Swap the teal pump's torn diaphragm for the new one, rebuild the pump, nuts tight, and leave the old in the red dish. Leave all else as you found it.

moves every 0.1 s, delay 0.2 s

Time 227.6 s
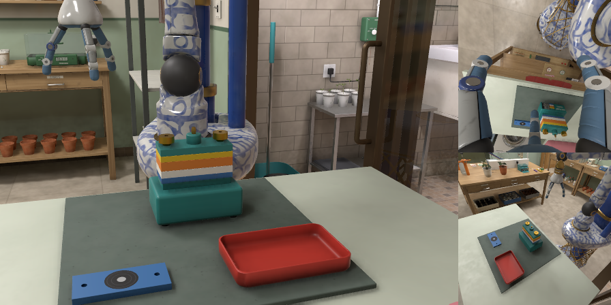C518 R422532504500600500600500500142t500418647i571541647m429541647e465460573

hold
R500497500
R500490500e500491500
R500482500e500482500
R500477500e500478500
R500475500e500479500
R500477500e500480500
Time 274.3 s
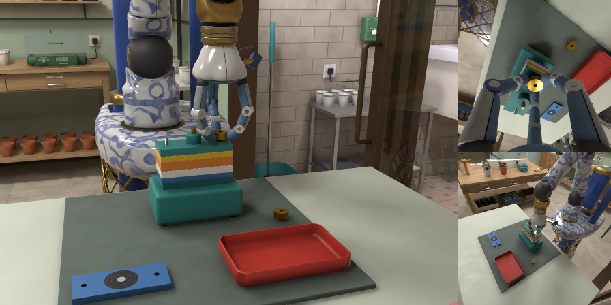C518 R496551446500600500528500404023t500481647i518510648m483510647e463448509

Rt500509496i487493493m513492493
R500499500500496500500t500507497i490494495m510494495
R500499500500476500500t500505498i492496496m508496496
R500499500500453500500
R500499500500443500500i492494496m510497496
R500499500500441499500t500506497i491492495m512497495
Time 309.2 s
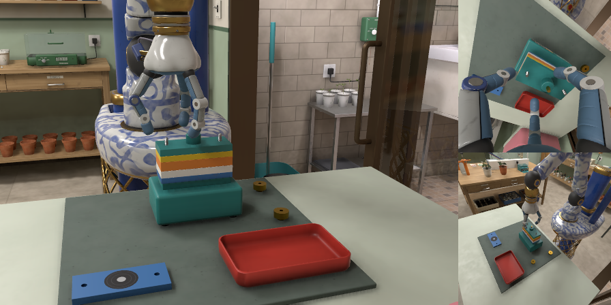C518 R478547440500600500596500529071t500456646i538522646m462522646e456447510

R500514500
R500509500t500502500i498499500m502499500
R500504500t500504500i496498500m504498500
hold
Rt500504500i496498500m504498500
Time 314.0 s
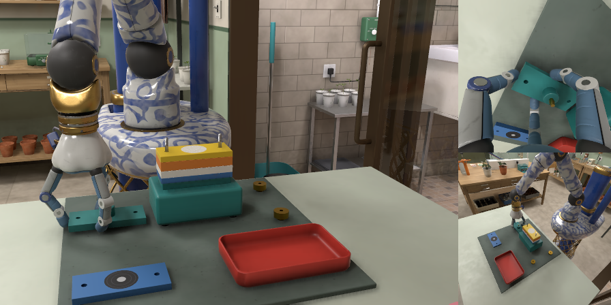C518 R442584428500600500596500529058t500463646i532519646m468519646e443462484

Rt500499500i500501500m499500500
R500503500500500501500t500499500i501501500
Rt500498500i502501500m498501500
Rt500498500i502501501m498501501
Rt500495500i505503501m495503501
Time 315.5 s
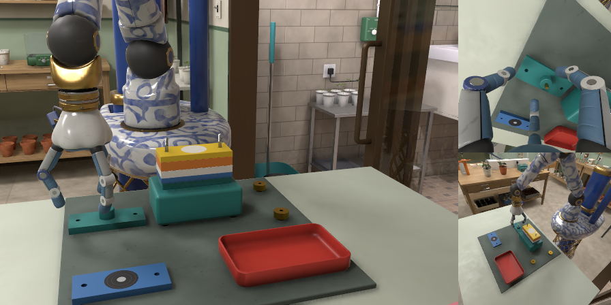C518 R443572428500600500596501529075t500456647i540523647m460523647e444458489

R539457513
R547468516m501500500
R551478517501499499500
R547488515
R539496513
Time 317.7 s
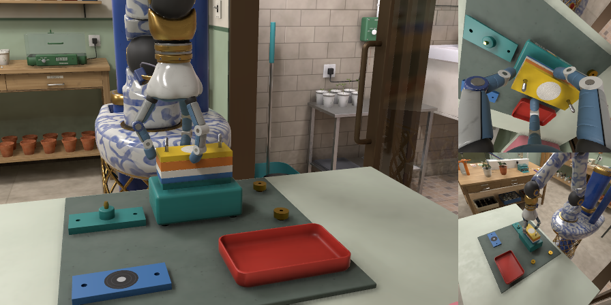C518 R478557440500600500595500530069t500458647i537521646m463521647e456449504

Rt500501500i496497500
Rt500505499i496497499m504497499
Rt500510497i489494497m511493497
Rt500516495i482491494m518489494
Rt500516495i482490494m519490494
Rm518490494
hold
Ri483491495
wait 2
R500498500
R499497500
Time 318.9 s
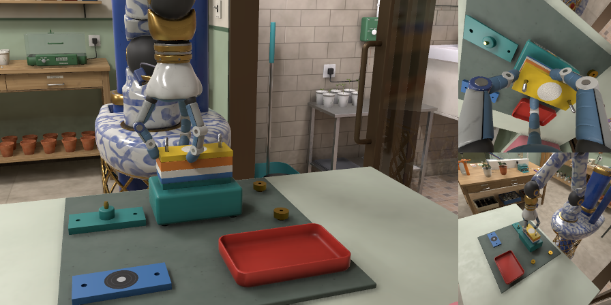C518 R478557440500600500595500530058t500464646i532518646m468518646e456449504

R499494500500500499500
R500490500
R500487500
R500484500
R500483500
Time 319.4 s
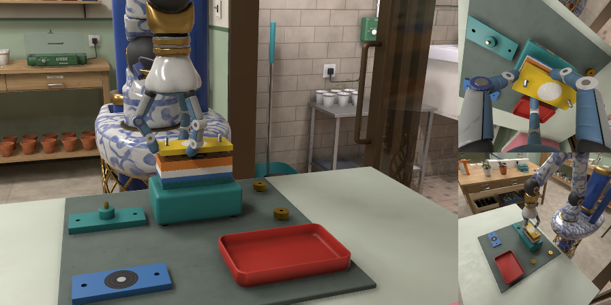C518 R478554440501600500595499530057t500464646i532518646m468518646e456449506

R500485500
R500488500
R500492500500500501500
Ri482491494
R500499500
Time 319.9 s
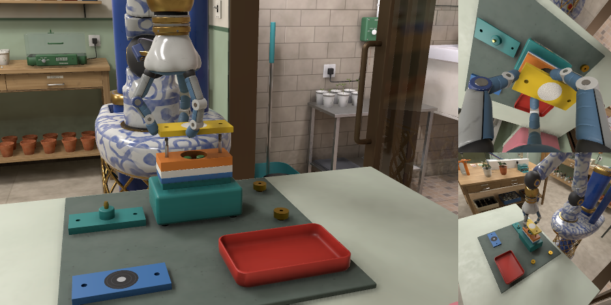C518 R478546440501600500595499530057t500464646i532518646m468518646e455447510

hold
hold
R498496497
R494491492
R487487482
R481487472
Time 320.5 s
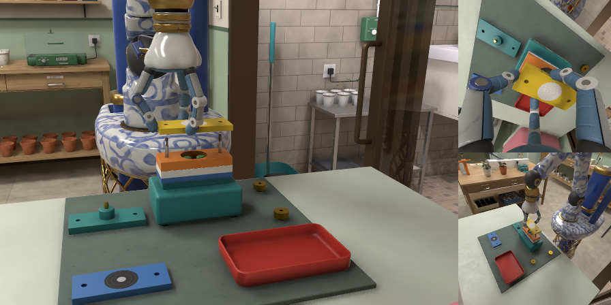C518 R478545440500600500595500530057t500464646i532519646m468518646e455447510

R475494463
R472505459
R474520461
R477534467
R482546474
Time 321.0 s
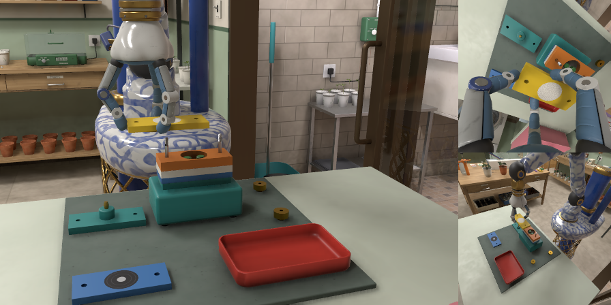C518 R467542423500600500595500530057t500464646i532519646m468518646e453452498

R487554481499501500500
R492553489
R496547494
R498536498
R499527499
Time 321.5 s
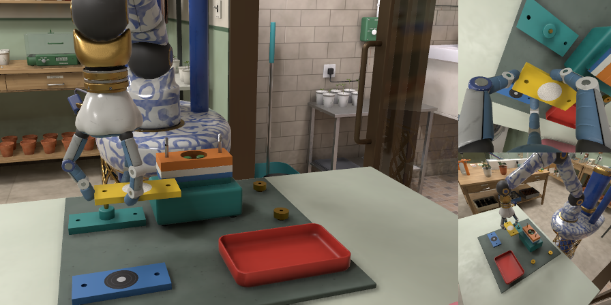C518 R459566410500600501596499529057t500464646i532519646m468518646e449464480

R500519500
R500515500
R500511500
R500509500
R500507501
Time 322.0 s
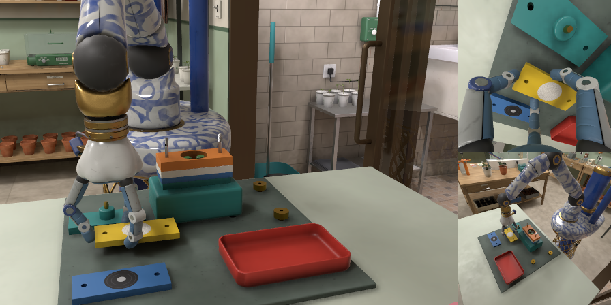C518 R458580409500600500596500529057t500464646i532519646m468518646e449470474

R500505501t500510498i486494496m514492496
Rt500503499i495498499m505497499
R500502500t500499500i501500500m499500500
Rt500499500i501501500m499501500
Rt500498500i502501500m498501500
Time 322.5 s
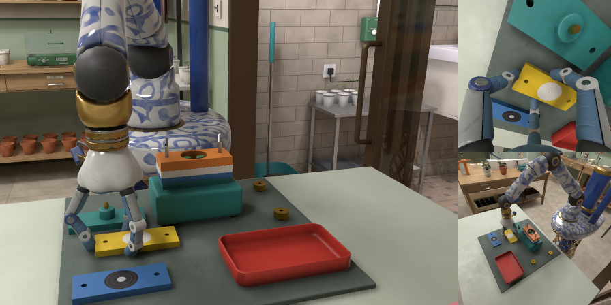C518 R458584409500600500596500529058t500463646i532519646m467518646e449471473

Rt500498500i502501500m498501500
Rt500494500i505503500m495503500
Rt500493501i506504501m495504501
Rt500492501i507504501m494504501
R500501500t500493501i507504501m495504501
R500496500t500493500i506504501m495504500
R500489500t500495500i505503501m495503500
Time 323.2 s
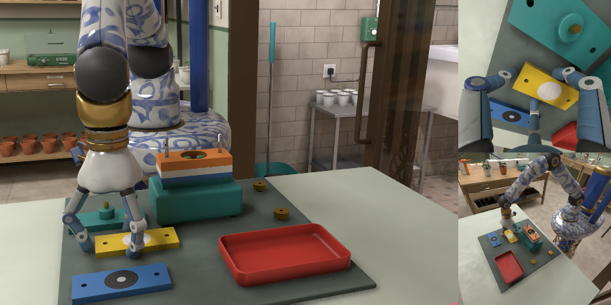C518 R458584409500600500596500529067t500458646i536521646m464520646e449471473

R501475501t500501500i499500500m499500500
R502462503t500503500i497498500m502499500
R504451506t500504500m503498500
R507444510
R512444518501499500500
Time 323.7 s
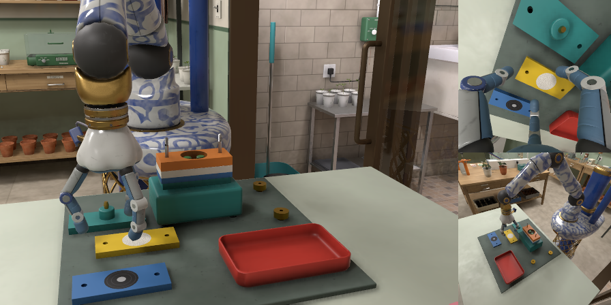C518 R458574410500600500596500529077t500454647i540523647m460523647e449466478

R517449525
R523459533
R527470538
R527487540
R526502538
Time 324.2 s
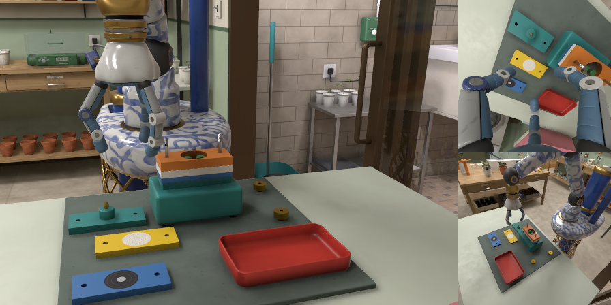C518 R466546421500600499595500530073t500456647i539522647m462522647e452453496

R521515530
R515523521
R508522512
R503515505
R501508501
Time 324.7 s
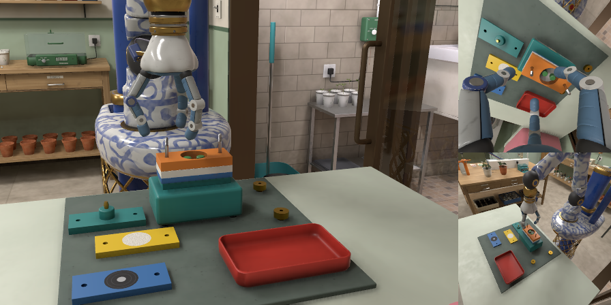C518 R477548439500600500595500530073t500456647i539522647m462522647e455448508

hold
hold
hold
hold
R499504500
R499510500
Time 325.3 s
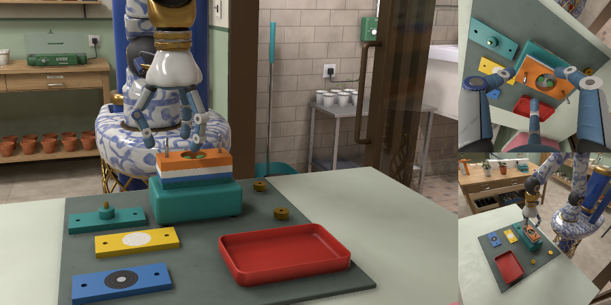C518 R478552441500600500595500530073t500456647i539522647m462522647e456448507

R499516500
R500518500
R500515500
R500509500t500503500i497499500m502499500
Rt500505500i495497500m504498500
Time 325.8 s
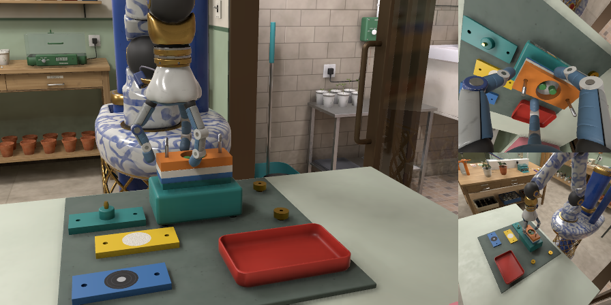C518 R478560441500600501595500530073t500456647i539522647m462522647e456450503

R500501500t500505500
Rt500505500i495497500m504498500
Rt500505500i495497500m501500500
Rt500503499i495497499m505497499
Rt500508498i489494497m512493497
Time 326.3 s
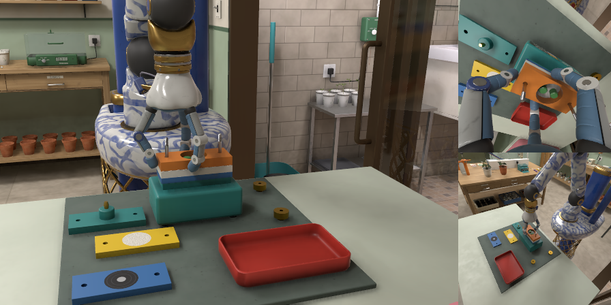C518 R478561441500600500595500530064t500461647i534520647m465520647e456450502

Rt500513496i483490494m519488494
Rt500513496i483490494m519489494
Ri483491494
hold
Ri483492494
hold
R500499500
R499498500
R499497500
R499494500500500499500
R500490500
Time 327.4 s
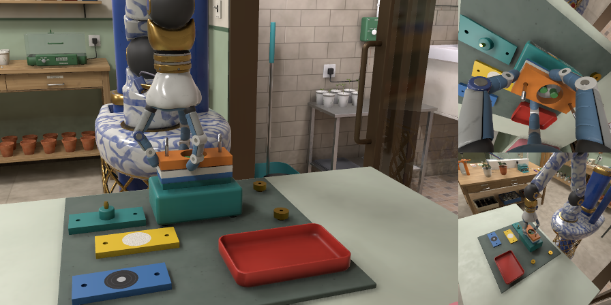C518 R478561441500600500595500530058t500464646i531518646m467519646e456450502

R500483500
R500477500
R500474500
R500475500
R500483500
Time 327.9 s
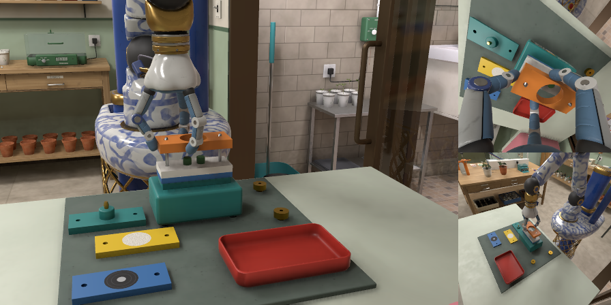C518 R478552440501600500595499530058t500464646i531518646m467519646e455449506

R500491500500500501500
R500497500
hold
R500499500
hold
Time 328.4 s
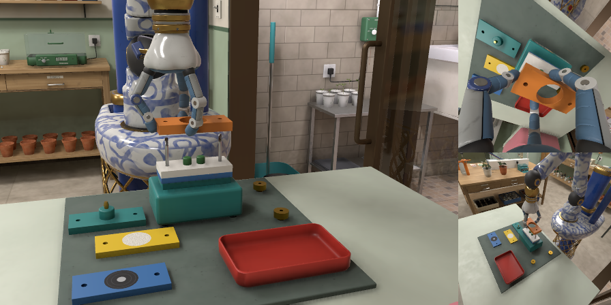C518 R478546440500600500595500530058t500464646i531518646m467519646e455447510

R500499500
R499494498
R496488494
R487486482
R479489469i483493494m518491494
R473502459
R470516456
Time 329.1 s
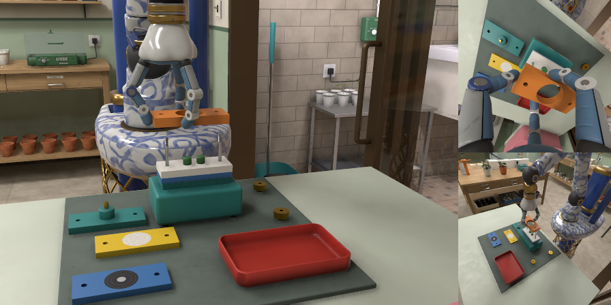C518 R475542437500600500595500530058t500464646i531518646m467519646e455448509

R472533459
R475546465
R482553475
R489553484
R494545492
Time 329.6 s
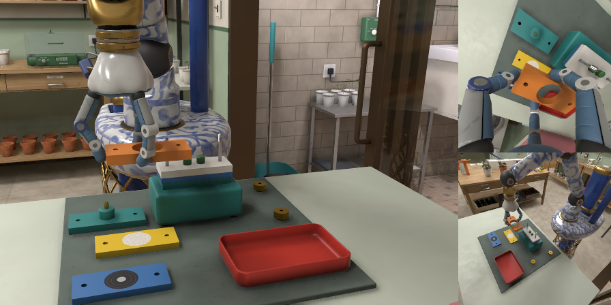C518 R461554415500600501595499530058t500464646i531518646m466519646e450458488

R497536496
R499526499
R500519500
R500513501
R500510501
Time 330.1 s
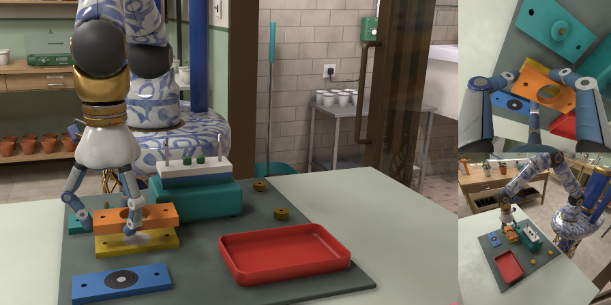C518 R458576410500600501595500530058t500464646i531518646m466519646e449468476

R500507500
R500505500t500509498i487495496m514493496
R500503500t500503499i495498499m505498499
Rt500499500i501500500m499500500
Rt500499500i501500500m499501500
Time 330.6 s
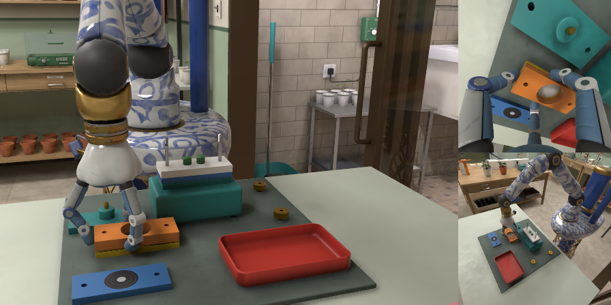C518 R458582410500600500595500530058t500464646i531518646m466519646e449470474

Rt500498500i501501500m499501500
Rt500498500i502501500m498501500
Rt500495500i505503500m496502500
Ri505503500
Rm498501500
R500499500t500498500m500501500
R500494500
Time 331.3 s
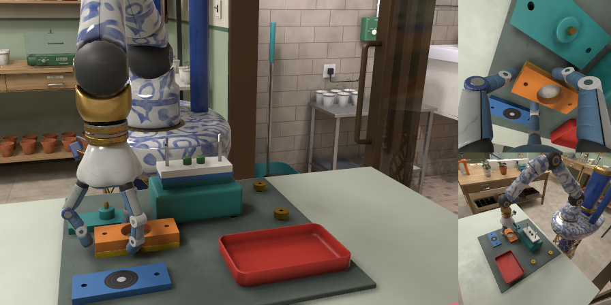C518 R458582410500600500595500530067t500459646i535520646m463521646e449470474

R500486500
R501475501
R501464502
R503453505
R507445509
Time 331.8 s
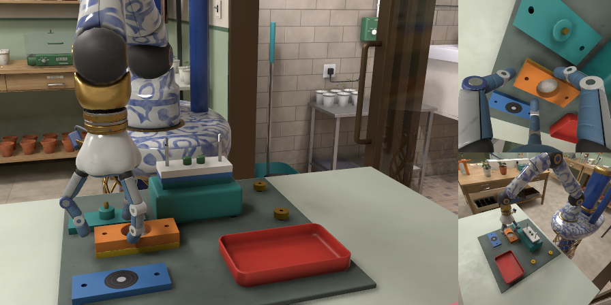C518 R458576410500600500595500530072t500457646i538522646m462522646e449467476

R512445517
R518451525
R523463532
R526477537
R527495539
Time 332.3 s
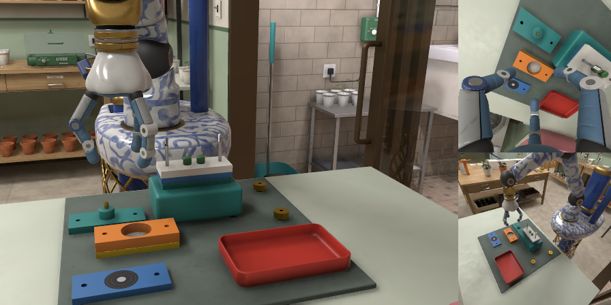C518 R463548417500600499596500530072t500457646i538522646m462522646e451455492

R527510539
R521521531
R515527522
R508525512
R503517505
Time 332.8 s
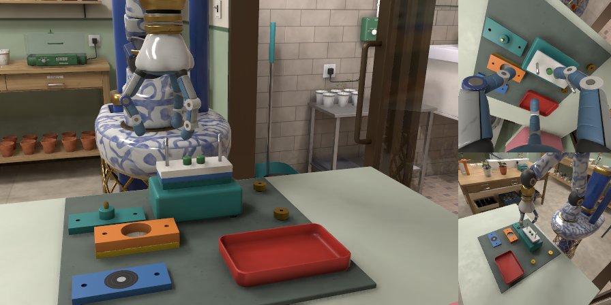C518 R476547437500600499596500530072t500457646i538522646m462522646e455448507

R501508501
hold
hold
hold
hold
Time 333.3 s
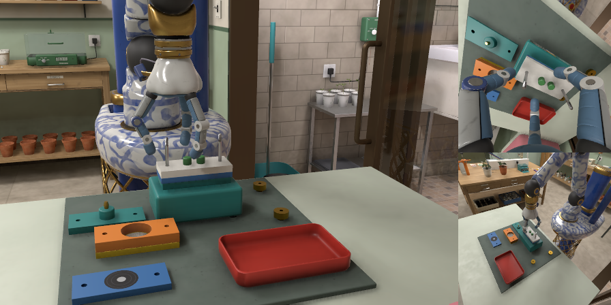C518 R478555441500600500595500530072t500457646i538522646m462522646e456449505

R500505500
R500511500
R500516500
R500518500
R500514500
R500509500t500502500i498499500m502499500
